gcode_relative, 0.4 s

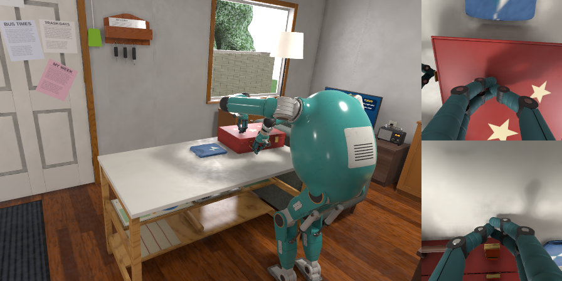R 370 162 40, 34 3 -94, -9 100 0, 0, tips 0 -4 144, 12 4 146, -12 4 146. L 546 188 120, 0 -1 -100, 100 9 0, 0, tips 0 4 143, 12 -1 145, -12 0 145. Base. Camera -975 1093 684, 86 -38 -34, -39 -92 6

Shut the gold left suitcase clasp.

T1 G91 G1 X4.3 Y1.6 Z-4.5
